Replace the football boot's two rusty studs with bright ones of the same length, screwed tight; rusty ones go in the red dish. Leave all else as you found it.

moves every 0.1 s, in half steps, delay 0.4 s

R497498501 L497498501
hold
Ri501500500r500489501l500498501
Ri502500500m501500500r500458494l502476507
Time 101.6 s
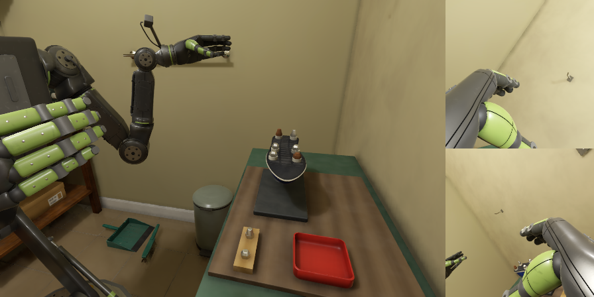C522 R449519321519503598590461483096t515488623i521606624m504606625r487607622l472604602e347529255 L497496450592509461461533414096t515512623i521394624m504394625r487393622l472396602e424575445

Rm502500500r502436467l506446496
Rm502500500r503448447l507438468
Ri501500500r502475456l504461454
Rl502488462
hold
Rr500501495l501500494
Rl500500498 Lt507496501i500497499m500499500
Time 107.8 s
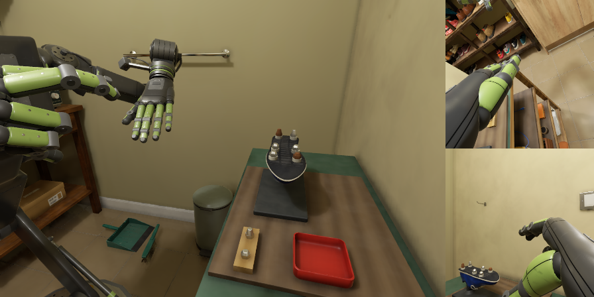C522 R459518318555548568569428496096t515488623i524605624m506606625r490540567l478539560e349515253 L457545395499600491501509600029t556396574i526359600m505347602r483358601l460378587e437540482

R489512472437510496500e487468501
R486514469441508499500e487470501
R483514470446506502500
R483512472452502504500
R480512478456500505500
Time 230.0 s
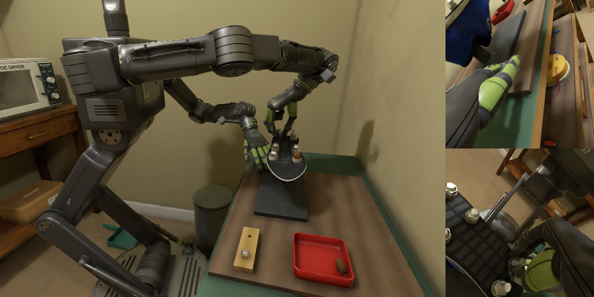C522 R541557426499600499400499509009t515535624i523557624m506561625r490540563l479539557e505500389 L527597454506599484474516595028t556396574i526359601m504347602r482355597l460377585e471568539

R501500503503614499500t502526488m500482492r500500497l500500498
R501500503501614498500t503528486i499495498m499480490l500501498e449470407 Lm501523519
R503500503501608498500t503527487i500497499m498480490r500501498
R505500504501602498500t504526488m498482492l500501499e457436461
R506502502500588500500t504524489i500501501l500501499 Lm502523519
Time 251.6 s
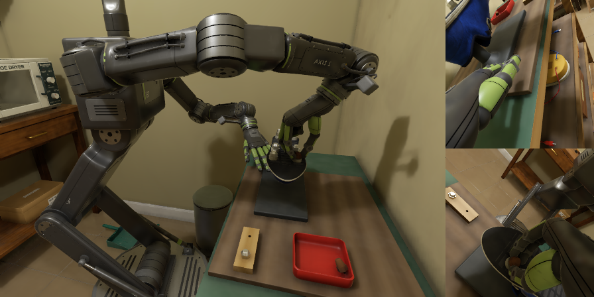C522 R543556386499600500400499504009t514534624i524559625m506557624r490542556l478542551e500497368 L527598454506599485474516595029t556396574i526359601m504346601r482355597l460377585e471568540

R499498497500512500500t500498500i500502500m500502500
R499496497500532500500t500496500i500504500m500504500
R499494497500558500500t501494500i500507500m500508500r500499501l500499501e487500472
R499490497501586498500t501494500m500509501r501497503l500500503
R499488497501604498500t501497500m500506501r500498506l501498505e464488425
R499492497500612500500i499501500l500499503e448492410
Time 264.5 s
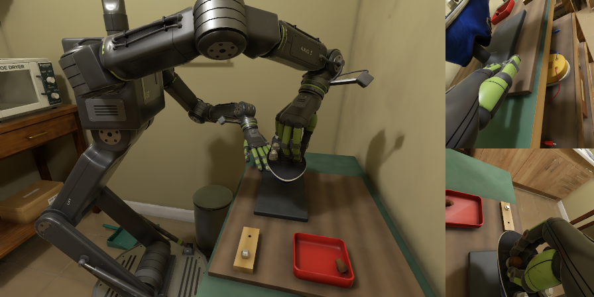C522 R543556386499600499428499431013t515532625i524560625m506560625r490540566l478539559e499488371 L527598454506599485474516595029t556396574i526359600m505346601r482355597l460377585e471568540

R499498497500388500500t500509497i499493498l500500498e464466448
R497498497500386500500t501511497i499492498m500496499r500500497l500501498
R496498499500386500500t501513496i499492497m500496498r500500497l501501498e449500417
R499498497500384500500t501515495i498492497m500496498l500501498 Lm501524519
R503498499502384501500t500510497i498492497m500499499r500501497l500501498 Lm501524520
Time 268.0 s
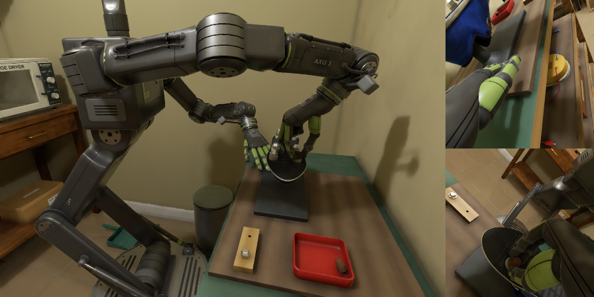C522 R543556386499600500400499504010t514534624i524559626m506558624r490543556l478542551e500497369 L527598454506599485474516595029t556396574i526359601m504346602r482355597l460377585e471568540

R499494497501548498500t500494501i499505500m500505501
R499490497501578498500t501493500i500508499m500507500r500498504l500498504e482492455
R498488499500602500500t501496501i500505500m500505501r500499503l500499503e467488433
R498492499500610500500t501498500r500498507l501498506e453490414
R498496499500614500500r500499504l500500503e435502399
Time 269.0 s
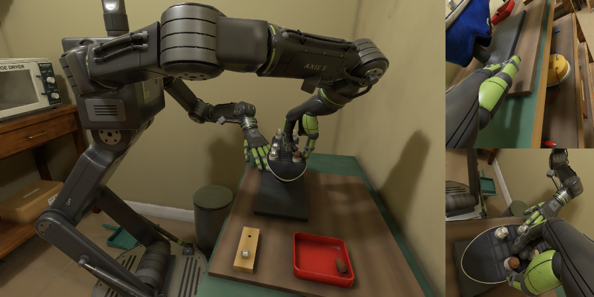C522 R543554385499600499469501595026t515526624i524567626m506567625r490540562l478540557e485496343 L527597454506599485474516595028t556396574i526359600m505347602r482355597l460377585e471568540

R499498504503584499500r500500502
R499498504501576498500 Li500501500
R499498504501566498500l500499501e481442510
R499496502500556500500 Li501497496m501524520
R499498502500552500500e499444527
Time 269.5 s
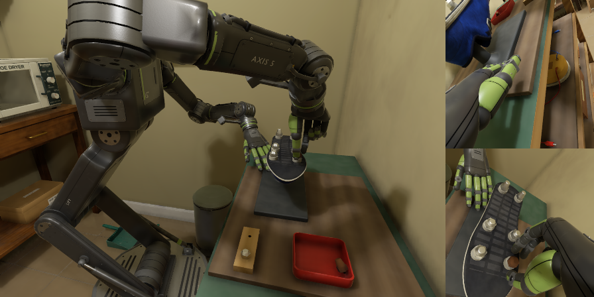C522 R543554385499600499553501585025t515527625i524567626m506567625r490540565l479540559e470490331 L527597454506599485474516595028t556396574i526359600m504347602r482355597l460377585e471568540

R499500502500552500500e501466520
R499500502501556503500e505492508 Lm501524520
R499500502502562501500e511516498
R502498501500568500500e520530497 Li500497496
R502498501498576499500e533538504
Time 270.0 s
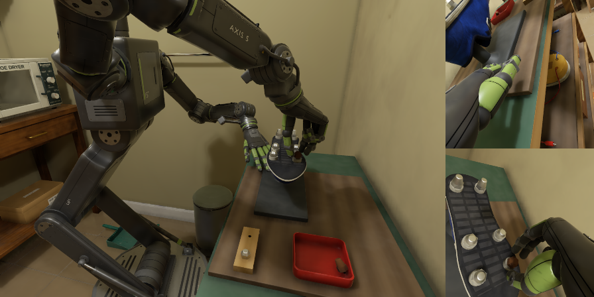C522 R543554385500600499592500538025t515527625i524567626m506567625r490540566l479539560e465474335 L527598454506599485474516595028t556396574i527360601m504346601r482355597l460377585e471568540

R502500501500592500500e553544519
R501498503500606500500
R501498503500612500500
R500500504500614500500 Lm501525521
R499500502500614500500e563498583
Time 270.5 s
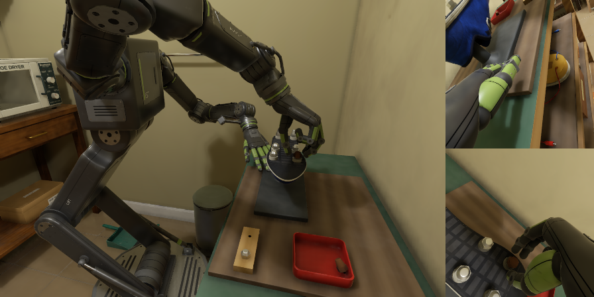C522 R543554385499600499595500470025t515527625i524567626m506567625r490540566l479539560e473482336 L527598454506599485474516595029t556396574i526360601m504346601r482355597l460377585e471568540

R499500502499614502500e556496586
R499500502499614502500
R499500502500612500500e540522564
R500506500500612500500
R501510498500604500500e527524548
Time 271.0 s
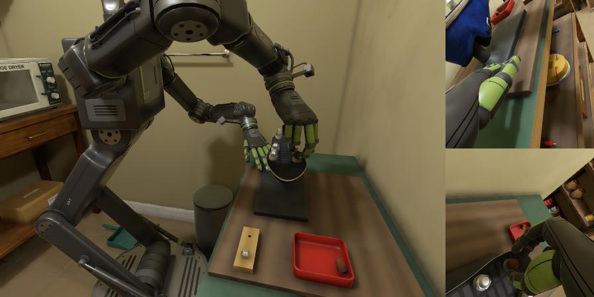C522 R543554386500600500520500402025t515527625i524567626m506567625r490540566l479539560e490482357 L527598454506599485474516595029t556396574i526360601m505346602r482355597l460377585e471568540

R500508500500578500500e517514534
R500502500500548500500e509512516 Lm500526521
R499502497502522501500
hold
hold
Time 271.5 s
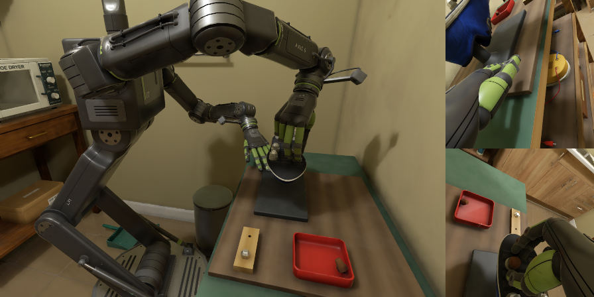C522 R543556386499600499431499428025t515527625i524567626m506567625r490540566l479539560e498488371 L527598454506599485474516595029t556396574i526359601m505346602r482355597l460377585e471568540

hold
Rt500506500i500493500m500495500
hold
R498498499500498500500i500493500m500495500
R498498499500494500500i500498500
R498498499500486500500t500506498i500496499m500498499r500500499l500500499
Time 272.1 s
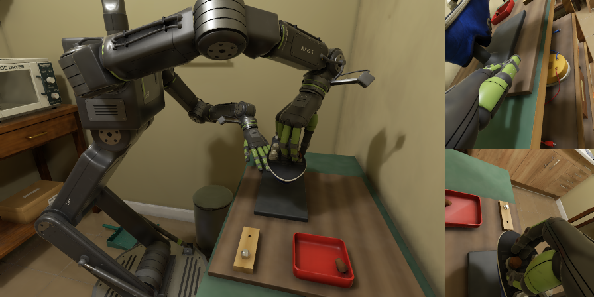C522 R543556386499600500424499435025t515527625i524567626m506567625r490540566l479539560e499489371 L527597454506599485474516595029t556396574i526359601m504347602r482355597l460377585e471568540

R498500499500474500500t501513495i499493497m500495497r500500497l501500498
R498500499501452498500t501512496m500496498l501501497
R498498499500430500500t501512497m500496499r500500497
R499496497498408499500t501514496i498492498m500496499r500500497l501500497e476464472
R499498497498394499500r500500497l500500498
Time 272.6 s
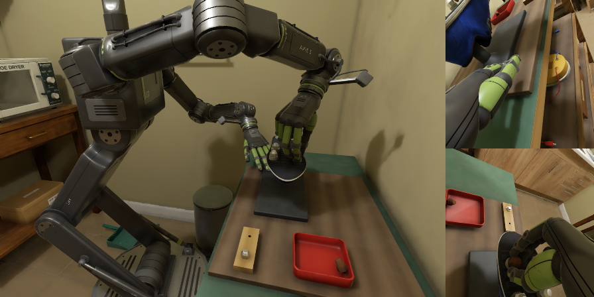C522 R543556386499600500430499429013t515532625i524560626m506561625r490540566l478539559e499488371 L527597454506599485474516595029t556396574i526359601m504347602r482355597l460377585e471568540

R500498496501386498500t500515495i498490497m500496498r500500497l500500498e459464444
R501498496502384501500t499516494i498488495r500500497l500500498e453486425
R503498497500384500500t499516494i498487495l500501498
R501498498501384498500t501517494i498487496m500496499r500501497l500501498
R500498500500384500500t503519493i498487496m500495498l500501498e430528406
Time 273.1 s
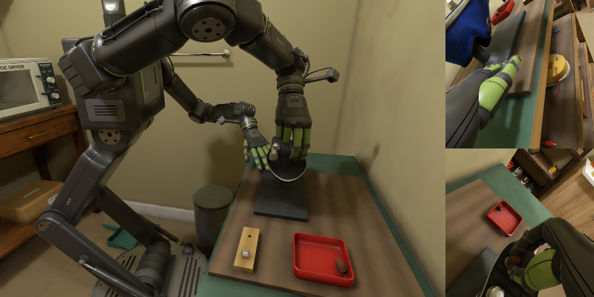C522 R543556386500600499513499401008t517535624i524561626m505556623r490540561l479539555e491480360 L527597454506599485474516595029t556396574i526359601m504347602r482355597l460377585e471568539

R500498500500386500500
R500498500500396500500t503515495i497489496m500496499r499501499l500501499
R500496500501408498500t503511497i498492497m500499500l500501499 Lm501525520
R500498500501416498500m500498499r500501499
R499498502500424500500r500502499
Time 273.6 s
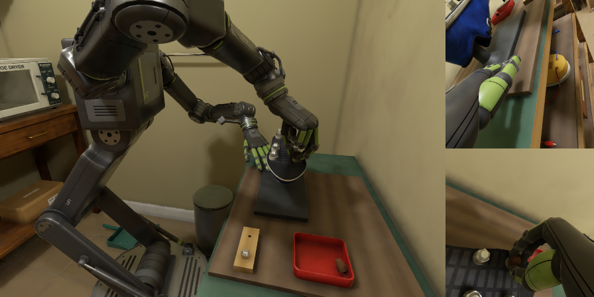C522 R543556386499600499590500457008t514535624i525559626m506557624r490541557l478541552e478482341 L527597454506599485474516595029t556396574i526359600m504347602r482355597l460377585e471568540

R501498503500428500500t501509497i498492497m501499499
R501498503500432500500e497530490 Li500501500
R499496502500430500500i498491497m500499500e503552491
R499496502500428500500e512564496 Li500497496m501524519
R499498502500426500500
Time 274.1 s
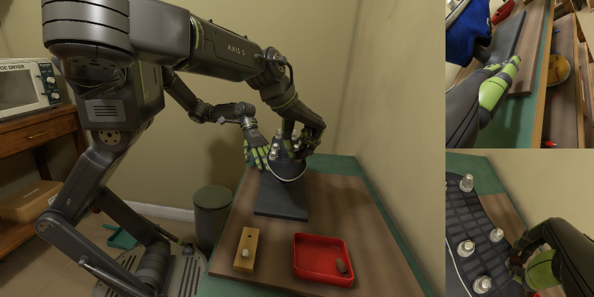C522 R543556385500600499591501542009t515535624i524560626m506557624r490543556l478542551e464491328 L527597454506599485474516595028t556396574i526359600m504347602r482355597l460377585e471568540

R499498502498418499500t502510497i498490497m500498499
R499498502498406499500t502508498i498491497m500499499 Lm500524519
R499498502500396500500t502509497i498490497m500498499
R499500502500388500500t502511497
R497498501500394500500t503513496i498489496m500496499e578500578
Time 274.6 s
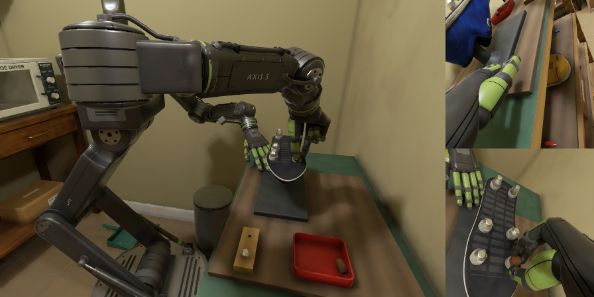C522 R543556385499600499543501590009t514535624i524560626m506558624r490543556l478542551e470503329 L527597454506599485474516595028t556396574i526360601m505347602r482355597l460377585e471568540

R497496501500412500500t503511497i498490497m500498499
R498492499498438499500t503509497i498491497
R498494499498472499500t503508498i499493498m501500500
R498494499t502507498i499492497 Lm500524520
hold
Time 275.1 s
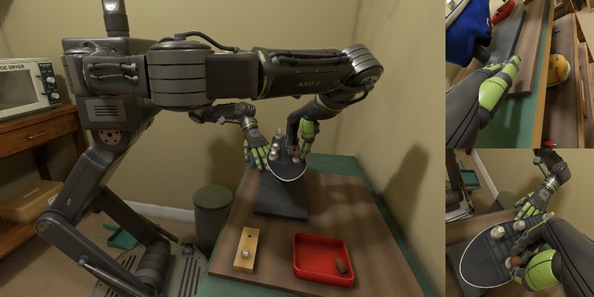C522 R544556386500600501451499587009t514535624i524559626m506557624r490543556l478542551e488506346 L527598454506599484474517595028t556396574i526360601m505347602r482355597l460377585e471568540

hold
hold
hold
hold
hold
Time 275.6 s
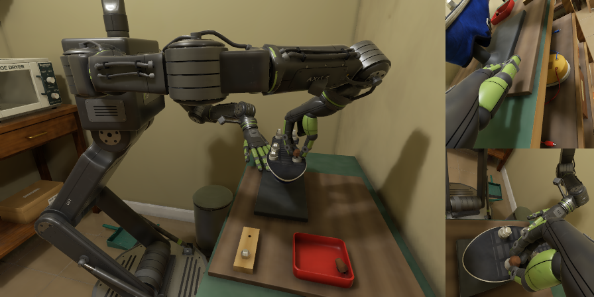C522 R543555386500600500441500581009t515534624i525559626m507558624r490543556l478542551e491506349 L527598454506599485474516595028t556396574i526360601m504346602r482355597l460377585e471568540

R499500502
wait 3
R500492500
R499484497t503508498m499500500 Lm501525521
R498472489500506496500
R499466474497514490500
R498468446497528480500
R497474422496540471500e423480420
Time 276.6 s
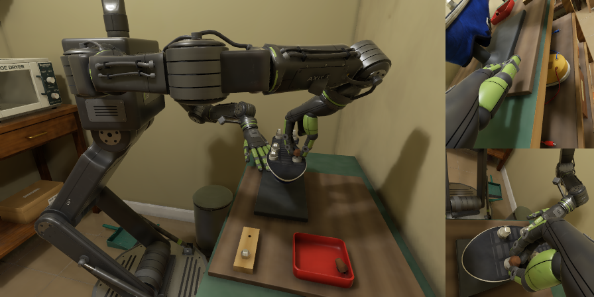C522 R544554386500600500441500581009t515534624i525559626m507558624r490543556l478542551e491505349 L527598454506599485474516595029t556396574i526359601m504346601r482355597l460377585e471568540

R497484405497548463500t503509497i497492497m500499499
R496496401500550460500t503508498
R497522409502544460500
R498548425503538463500t503511497i499490497
R501574441504528467500t502514496m500498500
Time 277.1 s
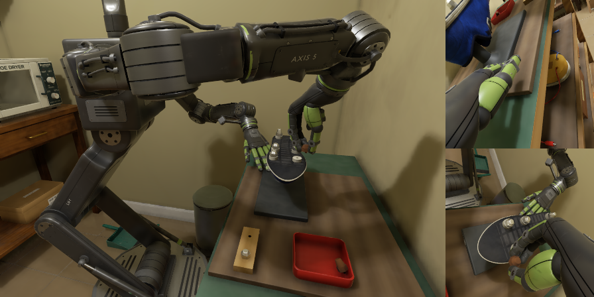C522 R544547369521598493469513594010t515534624i524559626m506558624r490543556l478542551e474501332 L527598454506599485474516595029t556396574i526359601m504346602r482355597l460377585e471568540

R501592451502522471500t502513496m500499500e436528477
R501596458503518475500i498489496m500498499e452524485
R499588461502514477500i497490496e461522490
R500568472502512482500
R499540485502508488500
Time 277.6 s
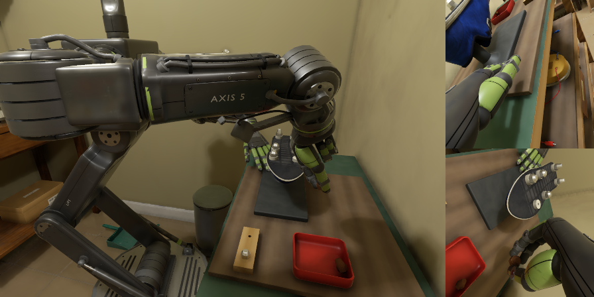C522 R545562349548586484506515599009t516535624i525560626m506557624r490543556l478542551e451510319 L527597454506599485474516595028t556396574i526359601m504347602r482355597l460377585e471568540

R500518494t502509497m500499500
Rm500500501
Lm501524519
Rt502510497m500499500
Ri499490497
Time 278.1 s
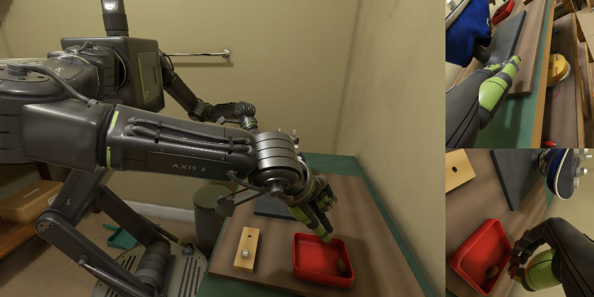C522 R545577341558579481517511598009t516535624i523560626m506557623r490543556l478542551e445514318 L527597454506599485474516595028t556396574i526359601m504347602r482355597l460377585e471568540

hold
R500498504
R502498505
Rt502509498i498491497
Rt501508498m501500500
